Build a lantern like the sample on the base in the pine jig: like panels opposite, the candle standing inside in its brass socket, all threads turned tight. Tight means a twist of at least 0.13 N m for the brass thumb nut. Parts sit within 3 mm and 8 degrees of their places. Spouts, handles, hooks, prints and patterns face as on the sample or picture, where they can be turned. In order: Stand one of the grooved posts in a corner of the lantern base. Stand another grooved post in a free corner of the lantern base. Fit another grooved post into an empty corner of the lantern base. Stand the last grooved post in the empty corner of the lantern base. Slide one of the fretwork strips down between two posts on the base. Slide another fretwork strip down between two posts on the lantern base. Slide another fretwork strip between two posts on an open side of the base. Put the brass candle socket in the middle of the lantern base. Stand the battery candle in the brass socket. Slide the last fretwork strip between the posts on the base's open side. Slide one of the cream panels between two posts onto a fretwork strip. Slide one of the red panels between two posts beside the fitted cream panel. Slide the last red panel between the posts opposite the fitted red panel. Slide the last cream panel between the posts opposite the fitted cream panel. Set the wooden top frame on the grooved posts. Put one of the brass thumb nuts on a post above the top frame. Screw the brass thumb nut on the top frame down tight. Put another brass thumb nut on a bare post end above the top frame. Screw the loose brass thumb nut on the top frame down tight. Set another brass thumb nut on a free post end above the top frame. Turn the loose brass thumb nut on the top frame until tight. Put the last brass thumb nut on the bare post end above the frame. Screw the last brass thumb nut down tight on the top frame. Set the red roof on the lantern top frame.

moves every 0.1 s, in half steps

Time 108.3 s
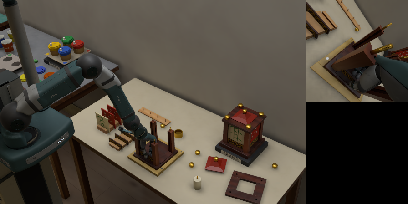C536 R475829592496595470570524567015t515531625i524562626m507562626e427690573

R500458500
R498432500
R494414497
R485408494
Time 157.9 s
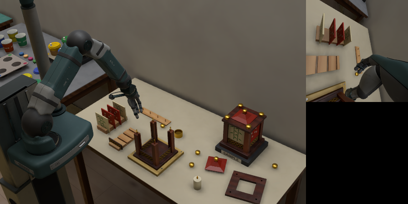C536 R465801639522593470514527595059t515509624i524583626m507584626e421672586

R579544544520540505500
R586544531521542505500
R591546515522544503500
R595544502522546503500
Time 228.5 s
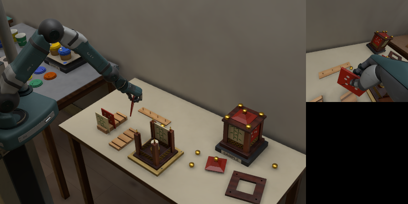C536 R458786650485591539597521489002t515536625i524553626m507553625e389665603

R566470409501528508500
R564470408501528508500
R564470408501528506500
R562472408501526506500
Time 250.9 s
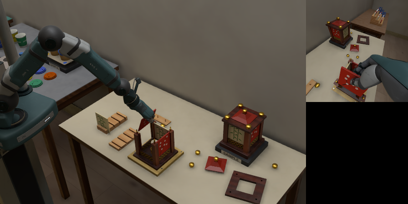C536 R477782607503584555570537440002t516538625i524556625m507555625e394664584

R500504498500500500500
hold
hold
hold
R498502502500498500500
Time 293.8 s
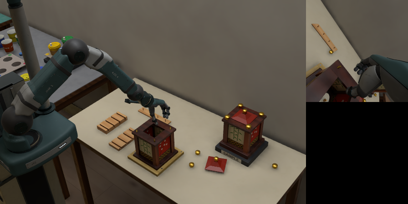C536 R492792614518597484567500574050t515514625i524579625m507579626e417671571

R500472500
R500486500
hold
hold
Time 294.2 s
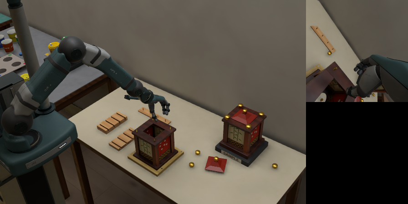C536 R492787614518597484567500574050t515514625i524579625m507579626e415669570

hold
B504500502
B512500507
B521500512
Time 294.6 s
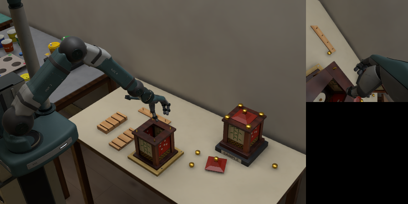C536 R493787614518597484566500575050t515514625i524579625m507579626e416669569

B529500518
B537501522
R498500502 B545501527
B552501529
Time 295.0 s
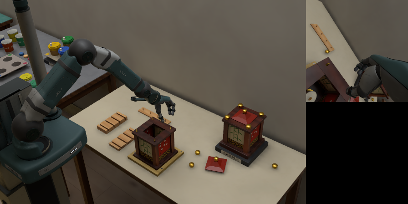C536 R500787612519597485561500579050t515514625i524579625m507579626e426669563

B557502532
B562502536
R500500502500500500500 B566502538
B569503539
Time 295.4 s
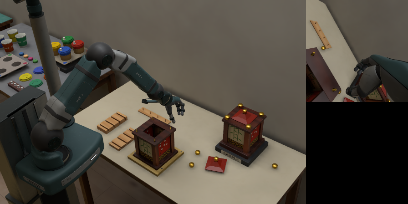C536 R513787610521597487552500585050t515514625i524579625m507579626e443669554

B571503541
B573503540
B573503539
B571503539
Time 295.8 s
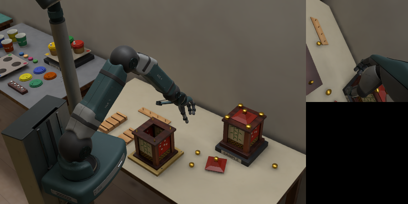C536 R527787610522597490541500591050t515514625i524579625m507579626e465669545

B569503538
B565502536
B561502534
B556502532
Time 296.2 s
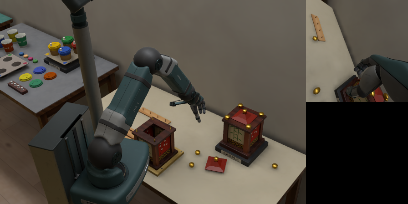C536 R539787611523597492533500595050t515514625i524579625m507579626e486669540

B550502529
B543501523
B536501519
B528501515
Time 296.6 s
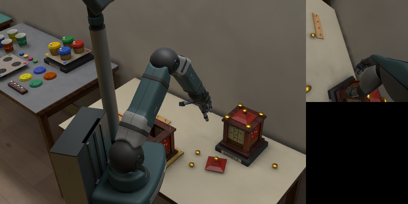C536 R548787613523597494525500597050t515514625i524579625m507579626e500669538

R500500498 B520501511
B511500505
hold
R498498500
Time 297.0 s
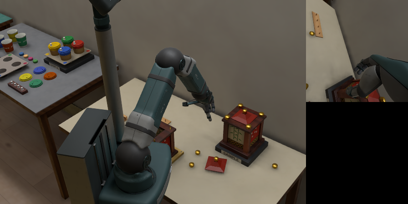C536 R551787612524597494524500597050t515514625i524579625m507579626e504669537

hold
hold
hold
R491516493501506504500t500505500i500495500m500495500 B500500500
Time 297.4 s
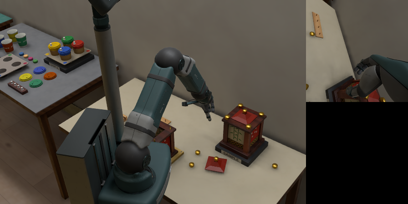C536 R550787613523597494524500597050t515514625i524579625m507579626e504669537

R478536487505510509500
R467560477506516515500t500505500i500495500m500495500
R462574472508522517500t500503499i500499500m500498499
R458582470507524519500t501513497i499494499m500493498
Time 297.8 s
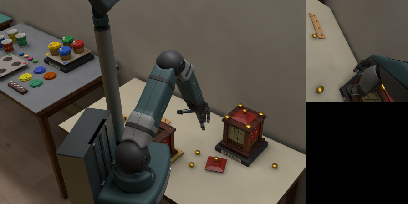C536 R544799608514599496535499594039t516519625i524574625m507574625e505673540

R458582472507522519500t500504499i500498499m500497499
R465586477506518515500t500511498i499494499m500494499
R472590482505514511500t499495501i500502501m500503501
R483586489503510508500
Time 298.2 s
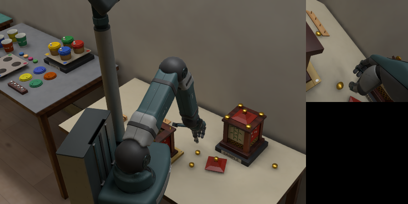C536 R536819603501600500548500588029t515526623i523571625m507570625e507684546

R489580492
R494556497t500497501
R498534498
R500514500
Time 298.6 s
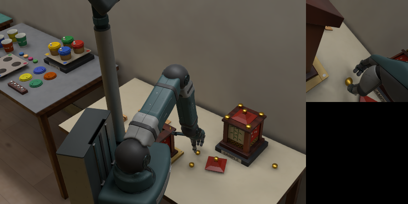C536 R534830603500600500549500587036t515521624i523573626m507573625e509694551

R500506498
hold
R500500500
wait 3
R500510498
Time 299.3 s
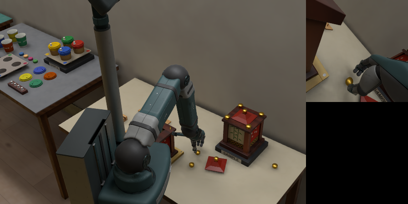C536 R535831603500600500549500587036t515521624i523573626m507573625e509695551

R500520498
R500528500
R500528502
R500522500
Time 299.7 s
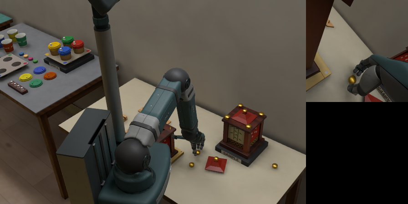C536 R535836603500600500549500587036t515521624i523573626m507573625e510699552

R500514500
hold
R500502500
Rt500507500i500494500m500495500
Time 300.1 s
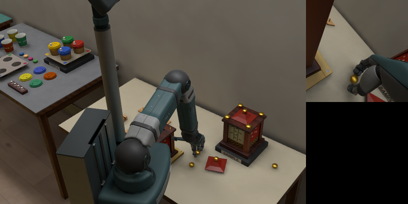C536 R535838603500600500549500587036t515521624i523573626m507573625e510701553

Rt500513500i500488500m500488500
Ri500488500m500488500
Rt500503499i500498499m500499499
Rt501505498i500499499m500500499
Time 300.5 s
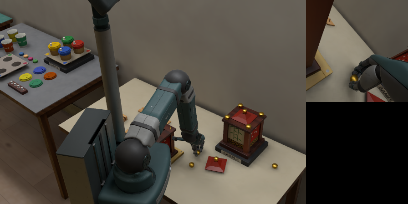C536 R535838603500600500549500587019t515530625i524563626m507564626e510701553

hold
Rt500506499i500496500m500497500
Rt500504499m500496499
Ri499496499
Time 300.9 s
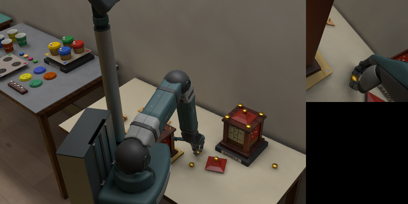C536 R535838603500600500549500587018t515531624i524564626m507565625e510701553

hold
Rt501505499
R500496500
R500476498
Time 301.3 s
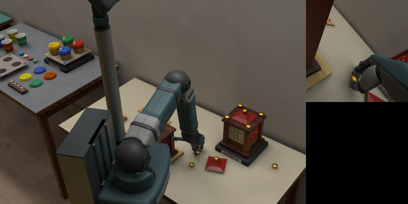C536 R535838603500600500549500587018t515530624i524563625m507564625e510701552

R500452500
R496422499
R488402500500498500500
R478396501500496500500
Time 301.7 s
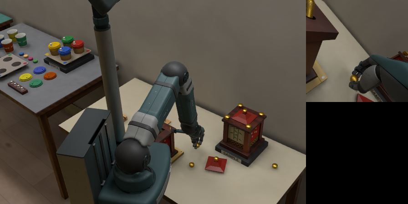C536 R534823603500600500549500587018t515530624i524563625m507564625e508688549

R465398501500494500500
R451404501500492500500
R441412502498488500500
R429422504498486500500
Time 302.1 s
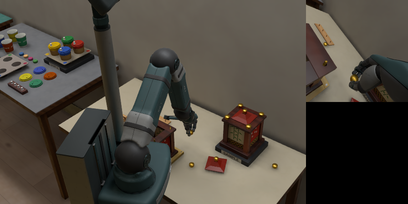C536 R524802603501600500543499590018t515530624i524563625m507564625e499670541

R419430504498484502500
R415440504500484502500
R421454503500484500500
R439480503500486500500
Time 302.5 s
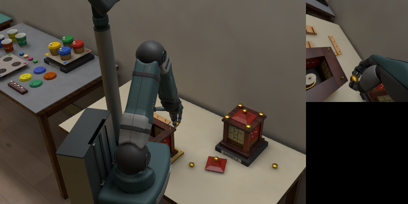C536 R508790603500600500532500595018t515530624i524563625m507564625e488660535

R459502504
R479514503500496502500
R492514501
R498508500
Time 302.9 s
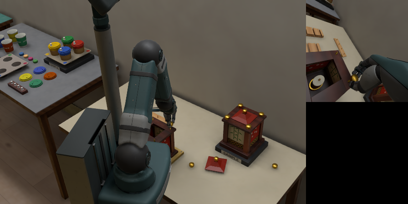C536 R503791604500600500528500596018t515530624i524563625m507564625e486660536

hold
hold
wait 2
R498502498
R498504498
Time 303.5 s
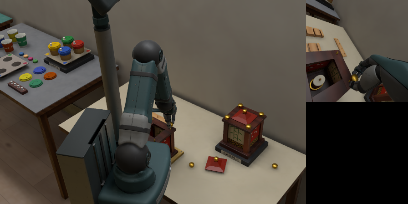C536 R502792604500600500528500596018t515530624i524563625m507564625e486661536

R498506498
R498506498
R500510498
R500514500
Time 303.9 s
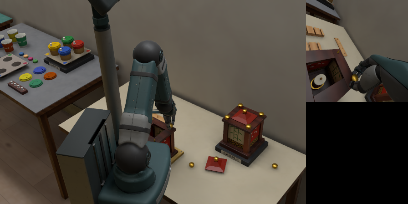C536 R502794604500600500528500596018t515530624i524563625m507564625e487662537

R500512500
R500510500
hold
hold
hold
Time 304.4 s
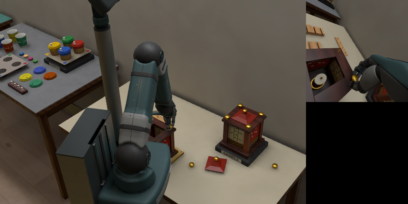C536 R502795604500600500528500596019t515530625i524564626m507564625e487663539

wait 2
Rt500503500i500499500m500499500
Rt500499500i500499500m500499500
Rt500498500i500502500m500502500
Rt500496500i500504500m500504500
Rt500491500i500510500m500510500
Rm500508500
R500500500t500495500i500505500m500504500
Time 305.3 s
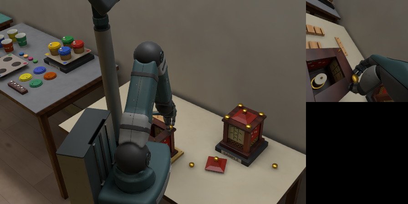C536 R502796604500600500528500596035t515522625i524572626m507572625e487663539

hold
hold
hold
R509496505500502500500
R528492514500506500500
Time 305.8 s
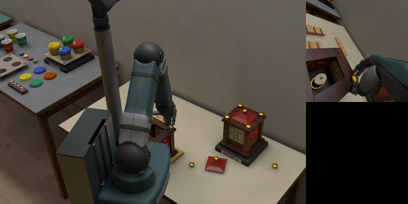C536 R503795604500600500529500596037t515521625i524573626m507573625e487663539

R524492518500504500500
R497496510500498500500
R475498508500494500500
R470498514500494500500
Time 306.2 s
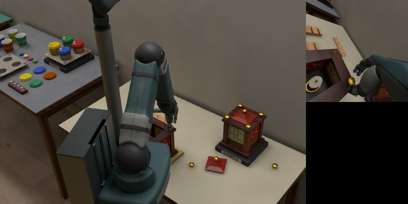C536 R503794607500600500528500596040t513518625i524573626m507573625e487664539

R477500521500494500500t502503499
R486500526t502505499
R498500530
R508498529t499506499
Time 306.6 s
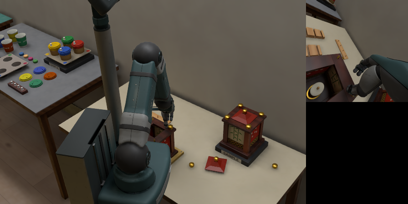C536 R500794611500600499526501597040t517518624i524573626m507573625e486665541

R519500523502502500500
R527500512502504500500t497503500
R530500500500506500500
R528500490500506500500t498500500
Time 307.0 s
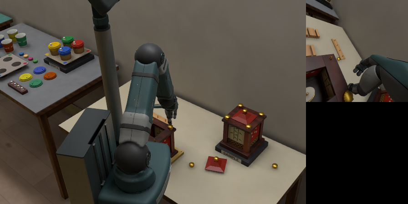C536 R505794615500600500529500596034t515524624i524573626m507573625e488667542

R523500481t499498500
R516500474500504500500t499497501
R504500470t499496501
R492500471500500500500t500495501
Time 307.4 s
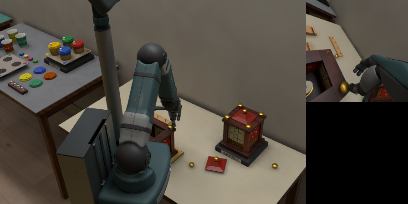C536 R509794610500600500532500595034t513524624i524573626m507573625e489665540

R483500475500498500500t501495501
R474500484500496500500t503495501
R470500496500494500500t504497500
R471500508500494500500
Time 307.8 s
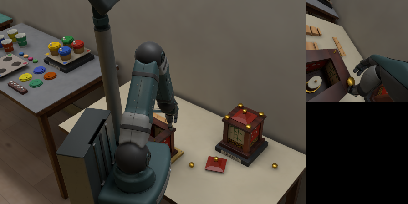C536 R505795606500600500529500596040t513518625i524573626m507573625e487664539

R475500517500494500500t503501500
R482500526t503503500
R489500533500496500500
R494500540t501505499
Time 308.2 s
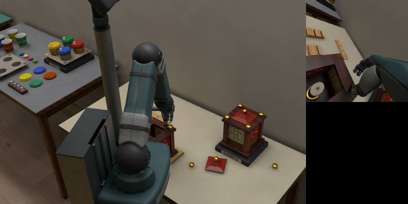C536 R500795611500600500526500597041t517517625i524573626m507573625e486665541

R490500525500496500500t499504499
R481500493500496500500t498502500
R481498467t498500500
R494498455500502500500
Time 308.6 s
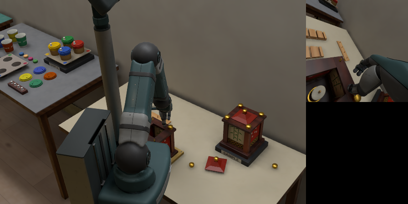C536 R497795612500600500523500597037t516521624i524573626m507573625e484665541

R514500458500506500500
R531500466500508500500
R531500478500508500500
R518500488
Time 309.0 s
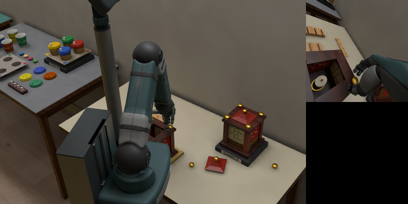C536 R501795605500600500527500596037t515521624i524573626m507573625e487663539

R507500497
hold
hold
hold
